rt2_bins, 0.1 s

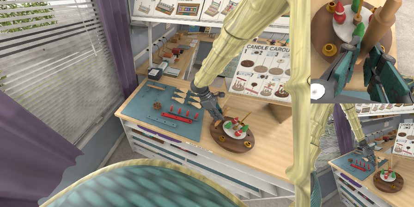R 631 -167 143, -10 -70 -70, -99 14 0, 17. Camera 126 31 660, 64 26 -72, 38 -93 0

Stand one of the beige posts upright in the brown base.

0 128 128 128 128 128 128 239
